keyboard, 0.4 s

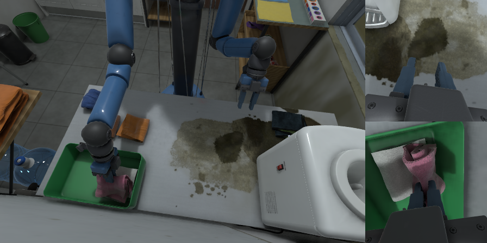R -256 665 102, -6 91 -41, -14 -42 -90, 10. L 276 588 380, -8 85 -53, -99 0 15, 36. Base. Camera 1540, 2 89 46, 100 -2 0

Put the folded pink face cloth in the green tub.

R> d2 f8 w10 i2 x3
